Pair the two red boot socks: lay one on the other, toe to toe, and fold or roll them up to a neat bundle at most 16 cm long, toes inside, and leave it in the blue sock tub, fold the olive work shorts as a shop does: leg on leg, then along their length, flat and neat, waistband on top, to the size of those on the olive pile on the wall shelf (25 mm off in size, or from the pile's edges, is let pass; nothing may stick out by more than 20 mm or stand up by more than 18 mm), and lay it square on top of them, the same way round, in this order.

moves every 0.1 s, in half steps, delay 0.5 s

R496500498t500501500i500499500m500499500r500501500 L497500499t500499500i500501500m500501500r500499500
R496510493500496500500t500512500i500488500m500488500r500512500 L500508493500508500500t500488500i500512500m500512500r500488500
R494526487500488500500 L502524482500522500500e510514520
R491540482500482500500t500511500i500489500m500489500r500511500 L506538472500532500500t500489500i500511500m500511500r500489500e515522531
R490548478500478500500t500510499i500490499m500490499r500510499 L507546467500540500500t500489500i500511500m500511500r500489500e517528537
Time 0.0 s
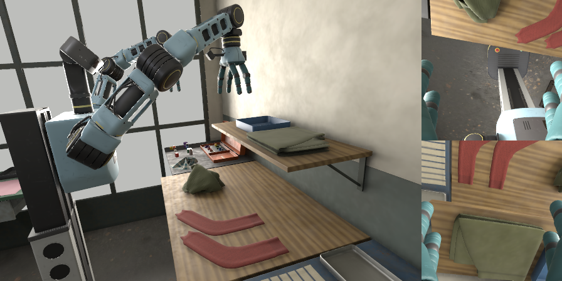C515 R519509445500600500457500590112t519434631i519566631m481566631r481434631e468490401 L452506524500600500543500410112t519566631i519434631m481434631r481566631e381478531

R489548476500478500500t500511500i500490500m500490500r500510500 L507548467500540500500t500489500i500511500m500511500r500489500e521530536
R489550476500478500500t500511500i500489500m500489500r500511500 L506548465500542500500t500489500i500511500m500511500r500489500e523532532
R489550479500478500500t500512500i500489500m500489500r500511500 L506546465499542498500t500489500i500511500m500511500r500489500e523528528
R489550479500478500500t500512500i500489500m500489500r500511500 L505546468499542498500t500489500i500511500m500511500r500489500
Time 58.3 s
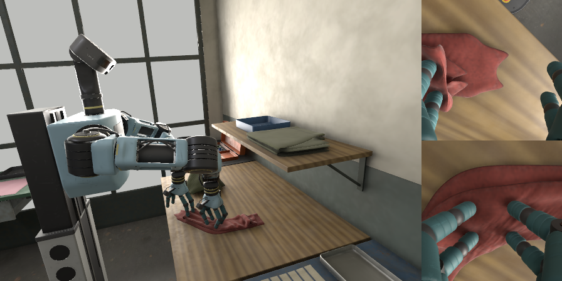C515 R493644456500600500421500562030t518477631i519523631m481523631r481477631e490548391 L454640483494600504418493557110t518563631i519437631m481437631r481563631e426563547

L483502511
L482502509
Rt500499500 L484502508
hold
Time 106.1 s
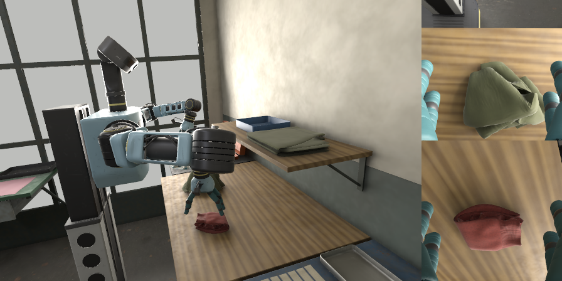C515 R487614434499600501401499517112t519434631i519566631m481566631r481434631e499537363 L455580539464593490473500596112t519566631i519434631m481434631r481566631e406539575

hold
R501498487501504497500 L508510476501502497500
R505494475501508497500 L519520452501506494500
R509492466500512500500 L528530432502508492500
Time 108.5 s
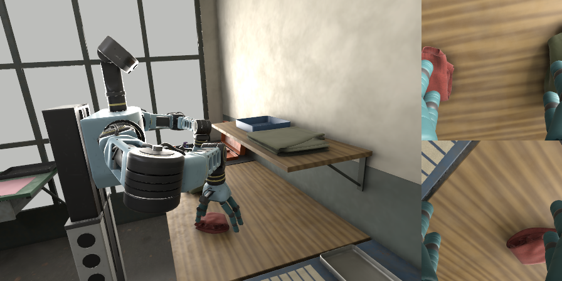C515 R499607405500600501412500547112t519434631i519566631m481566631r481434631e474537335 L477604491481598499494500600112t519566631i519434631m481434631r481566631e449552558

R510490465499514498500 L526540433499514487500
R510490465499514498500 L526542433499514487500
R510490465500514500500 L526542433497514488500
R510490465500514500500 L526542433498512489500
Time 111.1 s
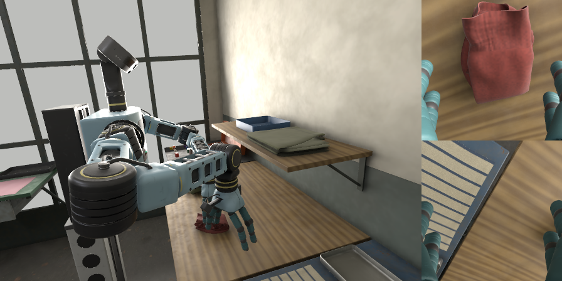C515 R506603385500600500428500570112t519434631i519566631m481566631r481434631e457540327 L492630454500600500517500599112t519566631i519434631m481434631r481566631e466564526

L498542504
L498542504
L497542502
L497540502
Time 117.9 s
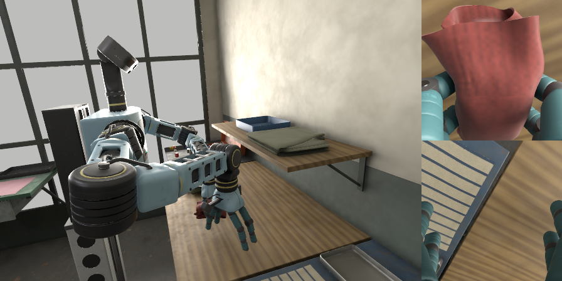C515 R506603385500600500428500570112t519434631i519566631m481566631r481434631e457540327 L492632458500600500517500599019t519518631i519482631m481481631r481518631e464565529

R498496501 L497496499
R498488501e503490501 L497490499e503486498
R498476501e503478501 L498476501e503474498
R497462502e503462501 L498464501e502460499
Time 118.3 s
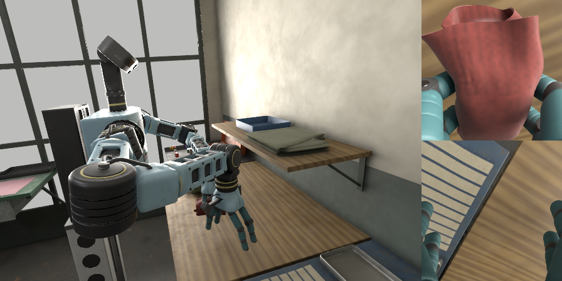C515 R506603385500600500428500570112t519434631i519566631m481566631r481434631e457540327 L492629459500600500517500599019t519518631i519482631m481481631r481518631e465564530

R497450502e503452501 L498450501e500452500
R497438502e500446500 L497438502e500446500
R498432501e500444500 L497434502e502442499
R498436501e500444500 L498436501e502442499
R498440501e503446501 L498442501e502444499
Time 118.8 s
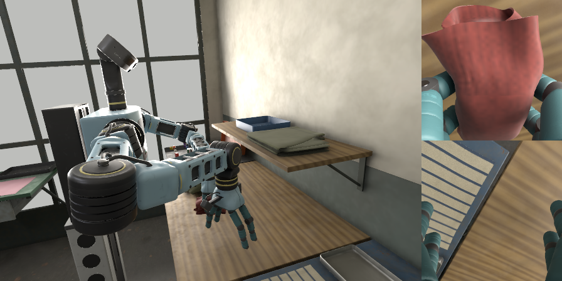C515 R506601385500600500428500570112t519434631i519566631m481566631r481434631e457539327 L492627459500600500517500599019t519518631i519482631m481481631r481518631e465563530

R497448502e503448501 L498448501e501448497
R497446502e503448501 L498448501e499448498
R497446502e503444501 L498444501e499446498
R497442502e500440500 L498442501e501442497
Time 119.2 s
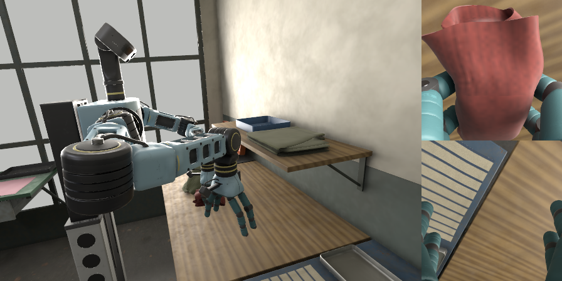C515 R506591385500600500428500570112t519434631i519566631m481566631r481434631e457531327 L492617459500600500517500599019t519518631i519482631m481481631r481518631e465554530

R498442501e501440502 L497442502e502442499
R498442501e500444500 L497442502e502444499
R498446501e501448502 L497446502e502448499
R497448502e500450500 L498450501e501450497
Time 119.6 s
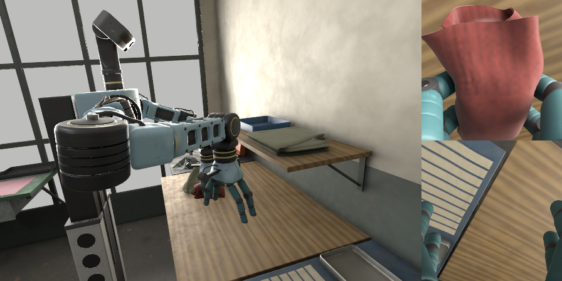C515 R506582385500600500428500570112t519434631i519566631m481566631r481434631e457522327 L492609459500600500517500599019t519518631i519482631m481481631r481518631e465545530

R497448502e500448500 L498448501e501448497
R497444502e500446500 L498444501e501446497
R498444501e501444502 L497444502e499446498
R497442499e501442502 L497444502e499444498
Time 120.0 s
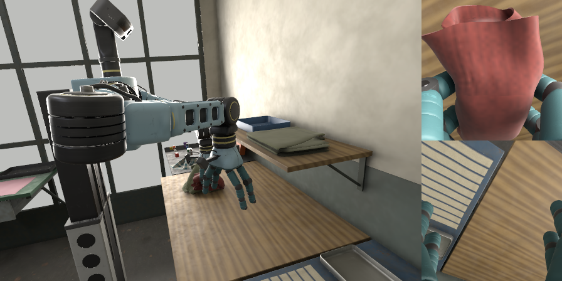C515 R506573385500600500428500570112t519434631i519566631m481566631r481434631e457512327 L492599459500600500517500599019t519518631i519482631m481481631r481518631e465536530

R498444501e503440501 L497444502e501444497
R497448502e503442501 L498448501e501444497
R497458502e503448501 L498458501e501452497
R497472502e503464501 L498472501e501466497
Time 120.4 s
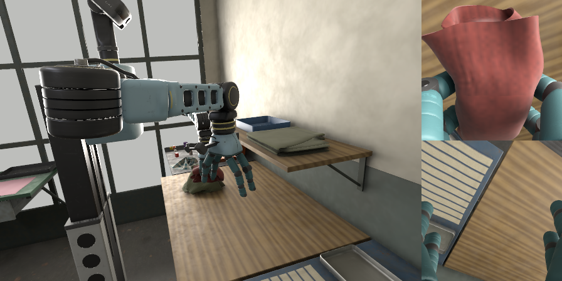C515 R506564385500600500428500570112t519434631i519566631m481566631r481434631e457504327 L492590459500600500517500599019t519518631i519482631m481481631r481518631e465527530

hold
hold
R498496501
hold
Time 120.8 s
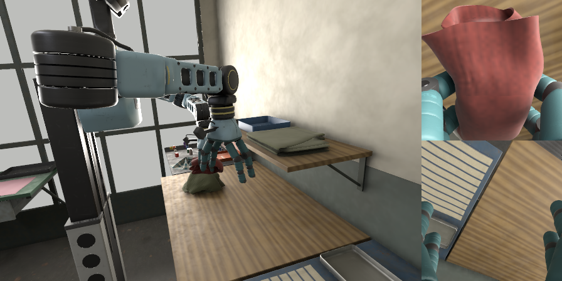C515 R506555385500600500428500570112t519434631i519566631m481566631r481434631e457494327 L492582459500600500517500599019t519518631i519482631m481481631r481518631e465518530

hold
hold
hold
L500482514500488500500
L505466526500474500500
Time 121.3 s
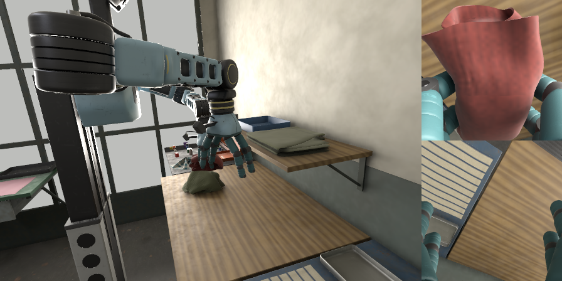C515 R506553385500600500428500570112t519434631i519566631m481566631r481434631e457490327 L492579459500600500517500599019t519518631i519482631m481481631r481518631e465514530

L510450537502464499500
L510446541502460499500
L510446541500458500500
L510446541500458500500
L512446540500458500500
L512448540500460500500
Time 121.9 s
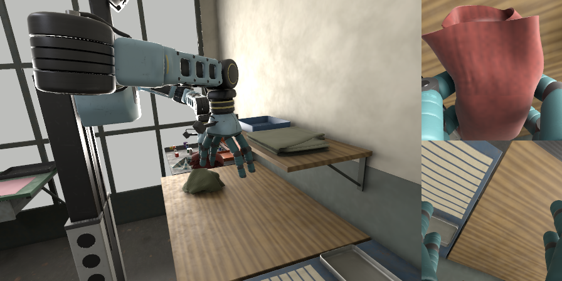C515 R506553385500600500428500570112t519434631i519566631m481566631r481434631e457490327 L493576461500600500509500600019t519518631i519482631m481481631r481518631e465513531

L514450541502460499500
L517454541501460497500
L522458541501458497500
L525462539500458496500
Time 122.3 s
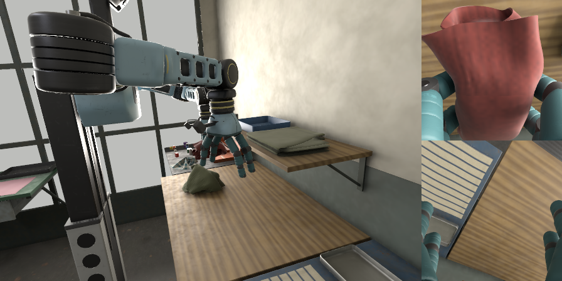C515 R506553385500600500428500570112t519434631i519566631m481566631r481434631e457490327 L495568468500600500485500599019t519518631i519482631m481481631r481518631e463510537

L527464538500458496500
L528466536498460494500
L529466538498460494500
L529466538500460493500
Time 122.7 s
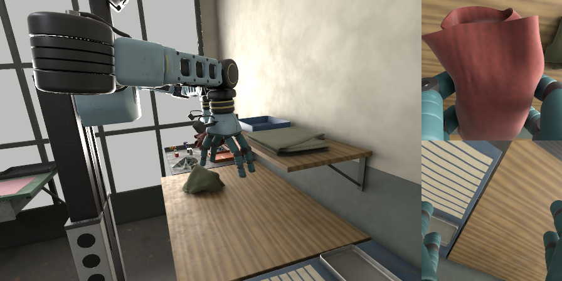C515 R506553385500600500428500570112t519434631i519566631m481566631r481434631e457490327 L498560474501600500463500593019t519518631i519482631m481481631r481518631e462507541

L529464538501460494500
L528464539501458494500
L528464539500458496500
L529464538498458494500e496478512
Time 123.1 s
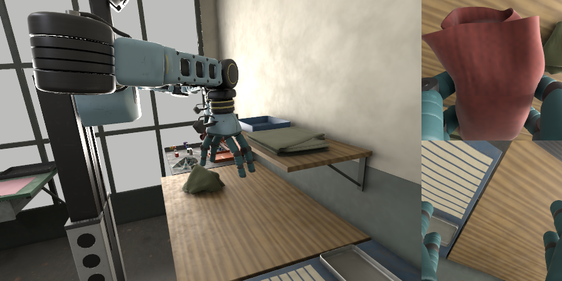C515 R506553385500600500428500570112t519434631i519566631m481566631r481434631e457490327 L503554480503600500442502582019t519518631i519482631m481481631r481518631e460505545

L529466538498460494500
L531466537500460493500
L542474542498460494500
L554482546498460494500
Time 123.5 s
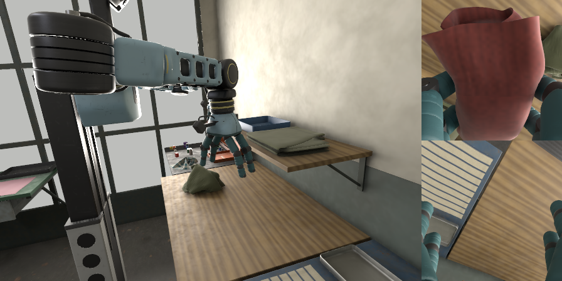C515 R506553385500600500428500570112t519434631i519566631m481566631r481434631e457490327 L508548486506600501425504566019t519518631i519482631m481481631r481518631e459503547

L566492550497460495500
L573496553497460495500
L577498553496460493500
L577498553497460492500
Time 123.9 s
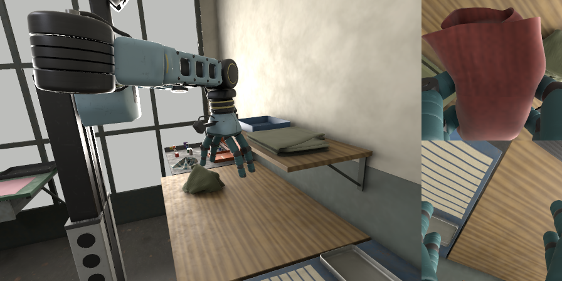C515 R506553385500600500428500570112t519434631i519566631m481566631r481434631e457490327 L513543492509600502412507547019t519518631i519482631m481481631r481518631e459500548

L577500553497460492500
L576500551497460492500
L576500551496460493500
L572498549496462493500
